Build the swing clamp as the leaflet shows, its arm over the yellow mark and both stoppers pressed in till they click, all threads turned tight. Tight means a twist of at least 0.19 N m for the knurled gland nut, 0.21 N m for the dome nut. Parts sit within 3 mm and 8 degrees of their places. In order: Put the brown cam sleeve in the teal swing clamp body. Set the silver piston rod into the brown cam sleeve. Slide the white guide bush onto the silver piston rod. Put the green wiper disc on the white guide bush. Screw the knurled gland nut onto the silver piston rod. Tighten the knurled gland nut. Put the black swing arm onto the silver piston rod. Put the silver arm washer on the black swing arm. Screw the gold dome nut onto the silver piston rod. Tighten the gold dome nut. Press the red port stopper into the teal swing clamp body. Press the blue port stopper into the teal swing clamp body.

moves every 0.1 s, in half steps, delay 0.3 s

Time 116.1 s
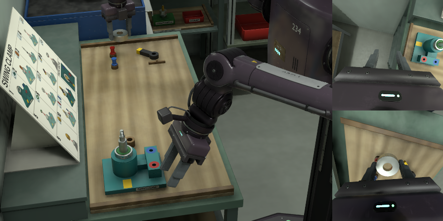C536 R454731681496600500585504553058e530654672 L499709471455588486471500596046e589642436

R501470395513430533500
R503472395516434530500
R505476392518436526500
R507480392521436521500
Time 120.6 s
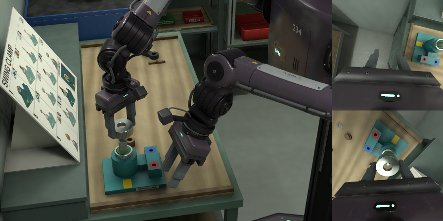C536 R469715520501600500434500425058e510629584 L499709470455588486471500596046e589642436

R505522503
R503520504
R503524504
R503522504
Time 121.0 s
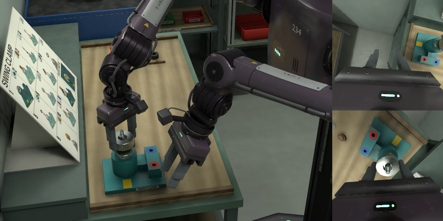C536 R469724520501600500434500425058e508633584 L499709470455588486471500596046e588642436

R503514504
R503506504
hold
hold
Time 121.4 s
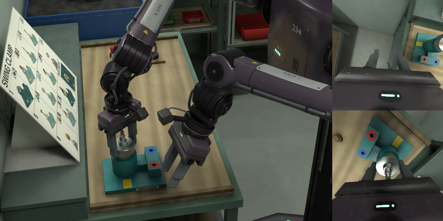C536 R469729520501600499434500425058e507636584 L499709470455588486471500596046e589642436

hold
R503502504500542500500
R503502504500584500500
R503502504500598500500
R503502504500602498500
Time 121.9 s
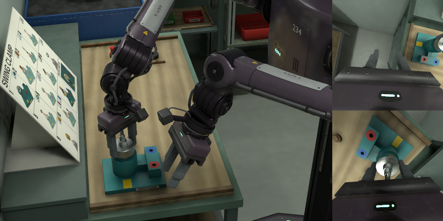C536 R469729520500600500431500428058e506637584 L499709470455588486471500596046e588642436

R505502505500602498500e496516499
R505502505500602498500e501502494
R505502505502602498500
R505502505502602498500e502508488
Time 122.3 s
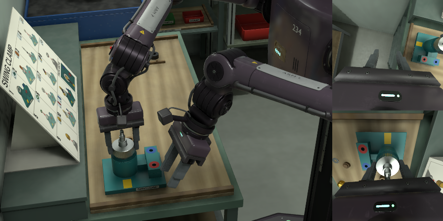C536 R469729520500600500401500485058e505641585 L499709470455588486471500596046e588642436

R505502505500600498500e503500492
R505502505500600500500e501504494
R505502505500602498500e501506490
R505502505500602498500e503502490
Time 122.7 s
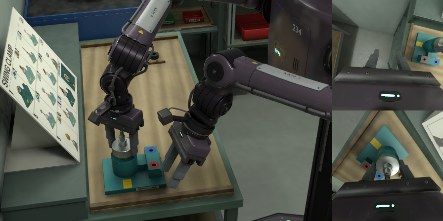C536 R469729520500600500419500558058e505642585 L499709470455588486471500596046e588642436

R505502503500602500500
R505502503500602500500e501508490
R505502503500602498500e503502490
R505502503500600498500e501506492
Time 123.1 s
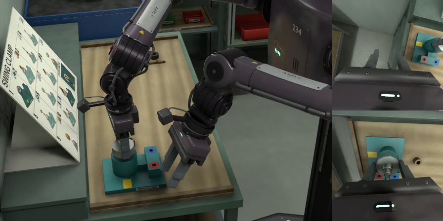C536 R469729520500600500491500600058e505642585 L499709470455588486471500596046e588642436

R505502503500600498500e501508492
R505502503500602498500e503502492
R505502503500602498500
R505502503502602498500e501510492
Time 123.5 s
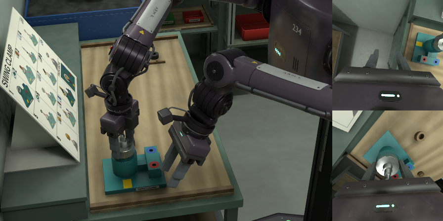C536 R469729520500600500563500578058e505641585 L499709470455588486471500596046e588642436

R505502503502602498500e505502489
R505502503500600498500e503502490
R505502503500600498500e501506492
R505502503500600498500e501506492
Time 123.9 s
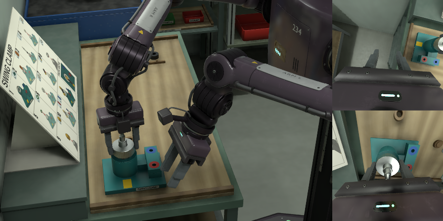C536 R469729520500600500598500521058e505642585 L499709470455588486471500596046e588642436

R505502503500602498500e501508492
R505502503500602498511e501506492
R505502503500602498500
R505502503500594498500
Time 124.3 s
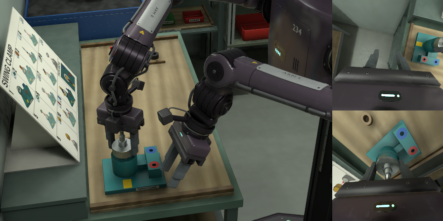C536 R469729520500600500580500440058e505641584 L499709470455588486471500596046e589642436

R505502503500558498500
hold
hold
hold
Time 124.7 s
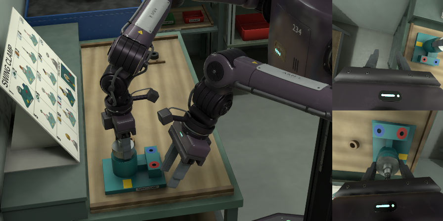C536 R469730520500600500522500402069e504644585 L499709470455588486471500596046e588642436

R501498504500500500500
hold
R503500504
hold
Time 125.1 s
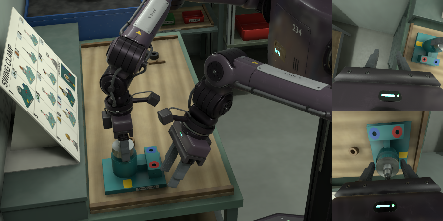C536 R469730520501600500518500402069e504644585 L499709470455588486471500596046e589642436

hold
R502498502498456500500
R502498502498412500500e509482489
R503498504500396500500
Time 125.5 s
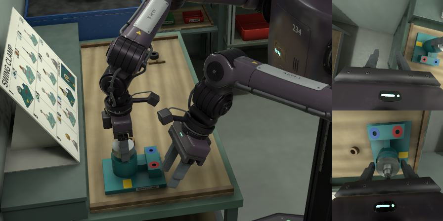C536 R469730520501600500518500402069e504645585 L499709470455588486471500596046e588642436

R503498504500396500500
R501498504498396500500e512478488
R503498504498396500500
R503498504500396500500
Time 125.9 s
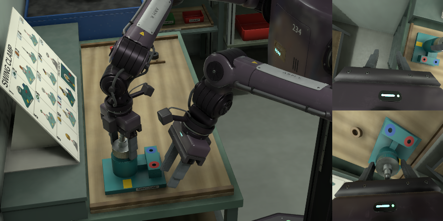C536 R469730520501600500579499439069e505640584 L499709470455588486471500596046e588642436

R503498504500396502500e505498489
R500498502498396502500e499504496
R501500504498396500500e499504494
R501498504500396500500e501506494
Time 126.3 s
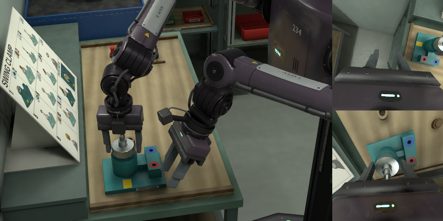C536 R469730520500600500599500515069e508636583 L499709470455588486471500596046e588642436

R503498504500396500500e501506494
R502498502500396500500e501506494
R502498502498396500500e499506494
R503500504498396500500e501502494
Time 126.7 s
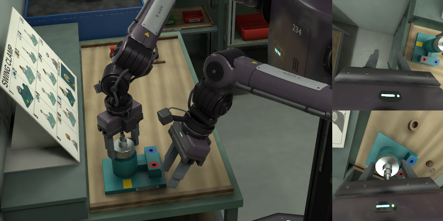C536 R469730520500600500566500575069e507635583 L499709470455588486471500596046e588642436

R503498504500394500500e501506494
R503498504500394500500
R503500504498396500500e501502494
R501498504498396500500e498506498
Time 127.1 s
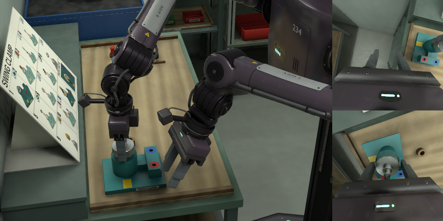C536 R469730520500600500482500598069e508635583 L499709470455588486471500596046e588642436

R503498504498396500500e497508496
R500498502498396500500e501506492
R503500504500396500500e501506494
R503498504500396502500e499508494
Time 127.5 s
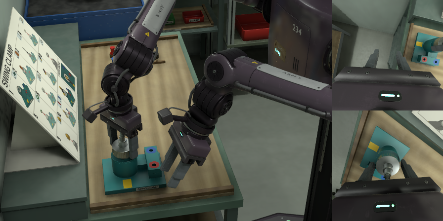C536 R469730520501600500423501564069e508635583 L499709470455588486471500596046e588642436

R503498504498396500500e499506496
R503498504498394500500e501502494
R501498504500394500484e503504492
R502498502500396500500
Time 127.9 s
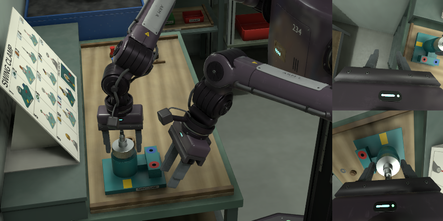C536 R469730520500600500401500489069e507635583 L499709470455588486471500596046e588642436

R502500502500404500500
R503498504500442500500
R503498504500492500500
R503498504500546500500
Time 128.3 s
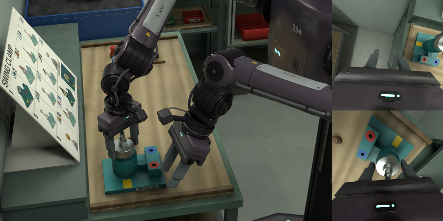C536 R469730520501600500445500416057e509633582 L499709470455588486471500596046e588642436

R503498504500588500495
R503498504500604500500
R503500504500608500500
R503500504500608500500
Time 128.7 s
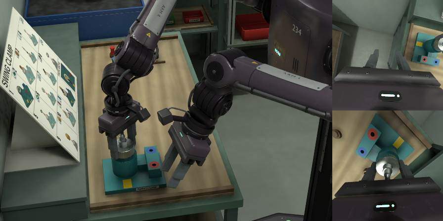C536 R469730520500600500425500434057e508635583 L499709470455588486471500596046e588642436

R505500503500608500500
R505500505500606500500
R505500505500606500500e497514496
R505500505500608500500e503500492
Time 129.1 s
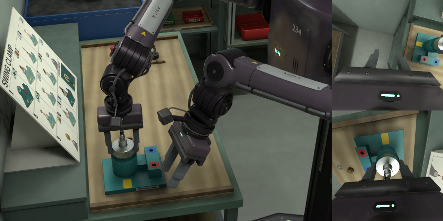C536 R469730520500600500401500510057e505641584 L499709470455588486471500596046e589642436

R505500505500608500500e503500492
R505500503500606500500e503504490
R505500503500606498500e501508490
R505500503500608498500e501508492
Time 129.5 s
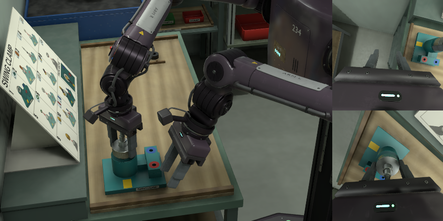C536 R469730520500600500432500574057e505641585 L499709470455588486471500596046e589642436

R505500503500608500500e503504490
R505500503500606500500e503502492
R505500503500606498500e503502492
R505500503500606498500e503502492
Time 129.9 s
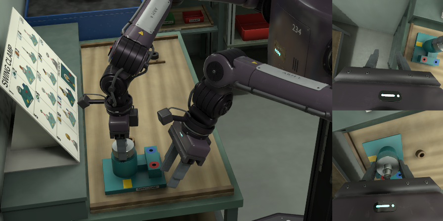C536 R469730520500600500518500598057e505642585 L499709470455588486471500596046e588642436

R505500503502606500500e505502489
R505500503502606500500
R505500503500608498500e501508490
R505500503500608498500e503502494
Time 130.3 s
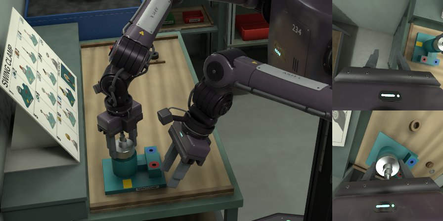C536 R469730520500600500584500554057e505641584 L499709470455588486471500596046e589642436

R505500503500608498500e501506492
R505500503500608498500e501506492
R505500503500608498500e503502492
R505500503500606498500
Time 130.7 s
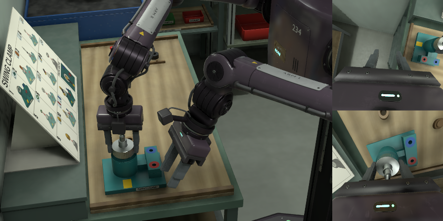C536 R469730520500600500599500485057e505642584 L499709470455588486471500596046e589642436

R505500503500608498512e499512492
R505500503500608498500
R505500503500600500500
R505500503500562500500
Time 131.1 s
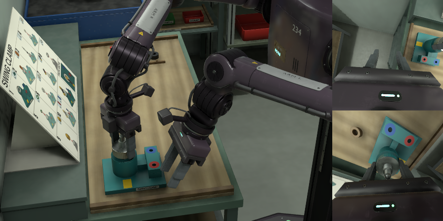C536 R469730520500600500548500412057e505642584 L499709470455588486471500596046e589642436

hold
R501498504498504498500
hold
R500498502500500500500
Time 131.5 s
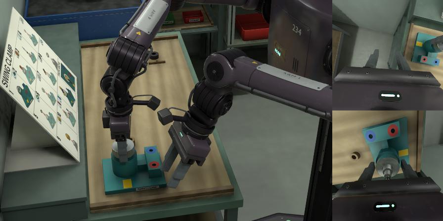C536 R470730520500600500502500400069e503645585 L499709470455588486471500596046e589642436

R502498502
hold
hold
hold
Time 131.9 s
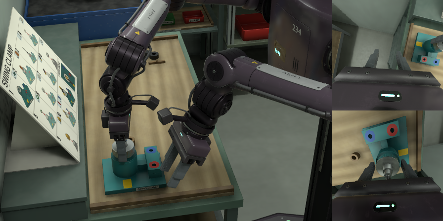C536 R469730520501600500501500400069e503646585 L499709470455588486471500596046e588642436

R503498504500456500500e507488491
R503498504498414500500
R503498504498400500500
R501500504500400500500e512480486
R501500504500400502500
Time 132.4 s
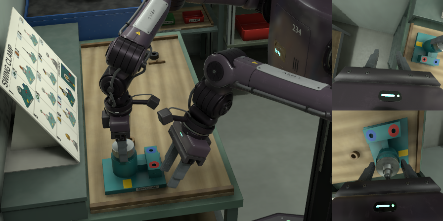C536 R469730520501600500524500403069e504643585 L499709470455588486471500596046e588642436

R501498504500400502500
R503498504500400500500
R503498504498400500500
R503498504498400500500e503500494
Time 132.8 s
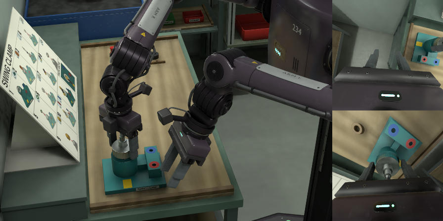C536 R469730520501600500579500439069e506639584 L499709470455588486471500596046e588642436

R501498504500400500500e499510494
R501498504500400500500
R502500502500400500500e503502494
R504500501498400500500e498510498
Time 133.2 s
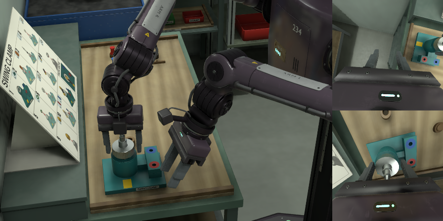C536 R469730520501600500598499521069e507636583 L499709470455588486471500596046e588642436

R503498504498400500500e498508498
R501498504500400500500e503502494
R501498504500400502500e503502492
R502498502498400500500e499506496
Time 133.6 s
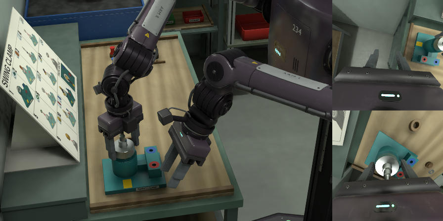C536 R469730520501600500556500583069e507636583 L499709470455588486471500596046e588642436

R502498502498400500500e499506496
R501498504500400500500e503502494
R501498504500400500500e501504496
R503498504498398500500e499504496
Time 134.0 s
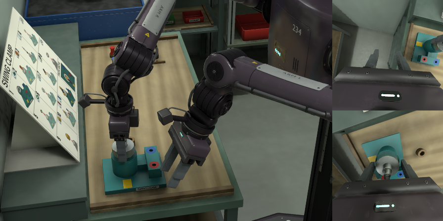C536 R469730520501600500483500598069e507636583 L499709470455588486471500596046e588642436

R503500504498400500500e499504496
R503498504500400500500e503504490
R502498502500400500500e503504492
R502498502498400500500e501504494
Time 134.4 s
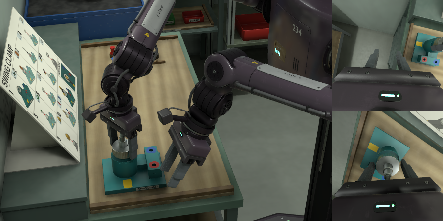C536 R469730520501600500425501566069e507635583 L499709470455588486471500596046e588642436

R503500504498400500500e499506496
R501500504500400500500e499510496
R501498504500400500484
R502498502498400500500
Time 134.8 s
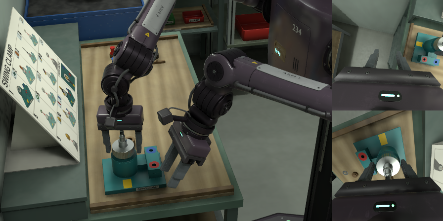C536 R469730520501600499401501486069e508635583 L499709470455588486471500596046e588642436

R503498504498406500500
R503498504500444500500
R503498504500492500500
R505498503500546500500
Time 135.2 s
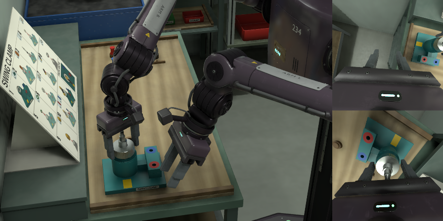C536 R469730520501600499438500421064e509632582 L499709470455588486471500596046e588642436

R505498503500588500495
R505498503500606500500
R505500503500610500500
R505500503500610500500
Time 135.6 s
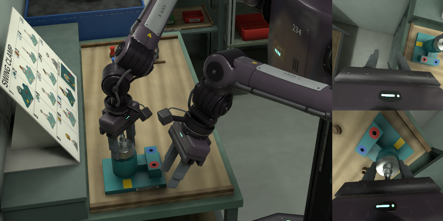C536 R469730520500600499432500427057e508634583 L499709470455588486471500596046e588642436

R505500503500608498500
R505500503500608498500
R505500503500608498500e495522495
R505500503500608498500e501508492
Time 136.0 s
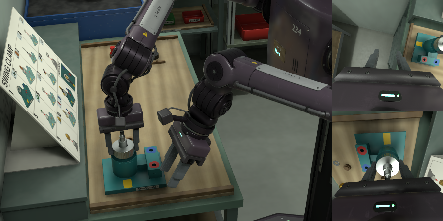C536 R469730520500600499401500490057e506638584 L499709470455588486471500596046e589642436

R505500503500608498500
R505500503500608498500e499510494
R505500503500608498500e503500492
R505500503500606498500e503502494
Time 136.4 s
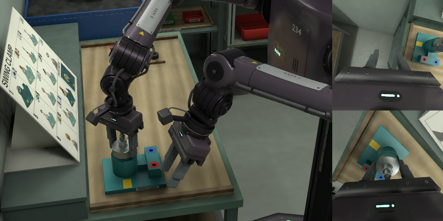C536 R469730520500600500432500573057e504642585 L499709470455588486471500596046e589642436

R505500503500608498500e501508494
R505500503500608498500e501508492
R505500503500606500500e503502492
R505500503500606500500e501506492
